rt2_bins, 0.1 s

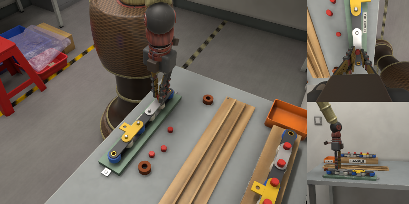R 303 -429 866, 0 0 -100, -98 19 0, 17. Base. Camera 531 -1027 1481, -27 64 -72, 93 37 -1

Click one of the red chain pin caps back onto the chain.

0 128 128 127 128 128 128 239 128 128 128
